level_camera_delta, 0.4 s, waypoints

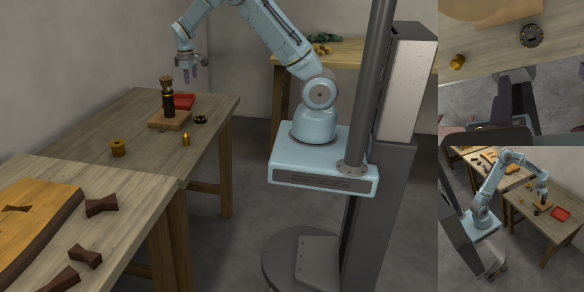R -140 439 1312, 1 100 -1, 33 0 94, 69. Base. Camera 1419, -1 49 87, 100 3 0

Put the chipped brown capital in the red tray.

R427464495500500500500
